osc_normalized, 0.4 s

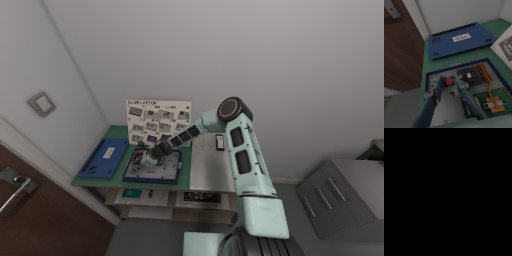R 434 479 46, 1 75 -67, 100 -1 1, 31. Base. Head 2 43. Camera 3 138 753, 73 3 -68, 3 -100 0

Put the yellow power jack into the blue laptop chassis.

[0.032, -0.218, 0.265, -0.014, 0.013, -0.022, 0.56, 0.000, 0.000, 0.000, 0.000, 0.000]
